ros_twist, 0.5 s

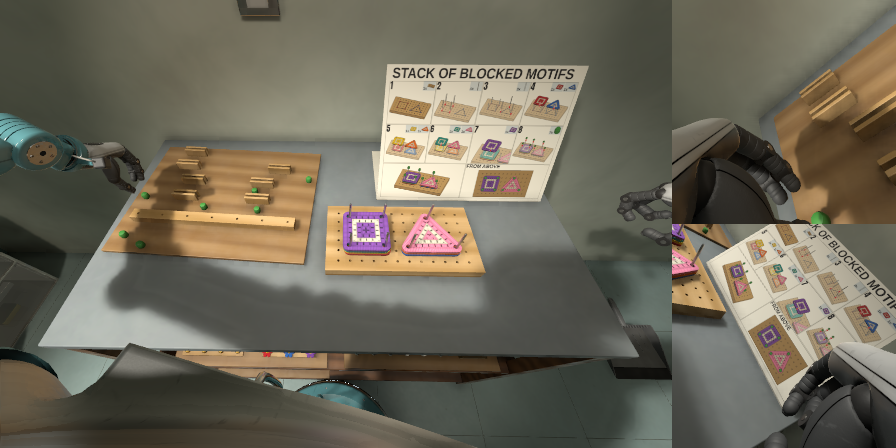R 556 -452 122, 8 9 -99, 71 69 12, 9, tips 18 30 107, 18 64 107, 7 43 74. L 469 598 65, 0 0 -100, -93 -36 1, 24, tips 15 -27 124, 24 -67 125, 6 -67 125. Base. Head 14 55. Camera 158 17 521, 56 14 -82, 24 -97 0

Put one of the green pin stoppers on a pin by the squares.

right_twist: {linear: {x: 0.000, y: 0.000, z: 0.000}, angular: {x: 0.00, y: 0.00, z: 0.00}}
right_gripper: {position: 0.009}
right_thumb: {thumb_x: 0.000, thumb_y: 0.000, thumb_z: 0.000}
right_index: {index_x: 0.000, index_y: 0.000, index_z: 0.000}
right_middle: {middle_x: 0.000, middle_y: 0.000, middle_z: 0.000}
left_twist: {linear: {x: -0.001, y: -0.002, z: -0.067}, angular: {x: 0.01, y: -0.02, z: 0.02}}
left_gripper: {position: 0.024}
left_thumb: {thumb_x: 0.000, thumb_y: 0.000, thumb_z: 0.000}
left_index: {index_x: 0.000, index_y: 0.000, index_z: 0.000}
left_middle: {middle_x: 0.000, middle_y: 0.000, middle_z: 0.000}
cmd_vel: {linear: {x: 0.000, y: 0.000}, angular: {z: 0.000}}
head: {pan: 0.00, tilt: 0.00}
